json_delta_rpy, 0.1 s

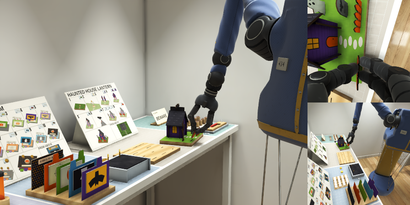R 66 -760 60, 24 -24 -94, -66 67 -34, 0, tips 0 -11 176, 15 9 178, -15 10 178. Base. Camera 1143 1126 551, -41 -90 -17, -91 41 0

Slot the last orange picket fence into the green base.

{"arm": {"position": {"x": 0.5, "y": 0.8, "z": -1.2}, "rotation": {"roll": -0.6, "pitch": -0.3, "yaw": 0.0}}}
